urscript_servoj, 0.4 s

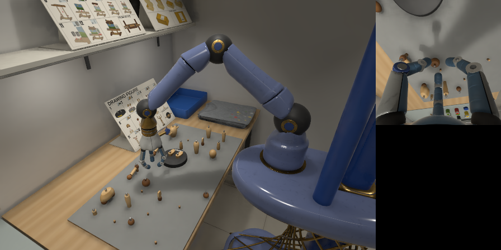R joints 7 46 30 95 -30 47 -95, 548 124 912, 1 0 -100, -65 76 0, 34, tips 0 -25 147, 22 13 146, -22 12 146. Torso joints 591. Base. Camera 111 728 1514, 36 -79 -50, -92 -40 -3
servoj([0.1184, 0.8088, 0.5194, 1.6513, -0.5157, 0.8138, -1.6504])
rq_move(194)
set_thumb([0.000, -0.025, 0.147])
set_index([0.022, 0.013, 0.146])
set_middle([-0.022, 0.012, 0.146])
set_torso([0.591])
set_base([0.000, 0.000, 0.0000])

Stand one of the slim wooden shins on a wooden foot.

servoj([-0.1298, 0.9219, 0.4920, 1.3625, -0.4672, 0.9645, -1.4108])
rq_move(195)
set_thumb([0.000, -0.024, 0.147])
set_index([0.022, 0.013, 0.147])
set_base([0.000, 0.000, 0.0001])
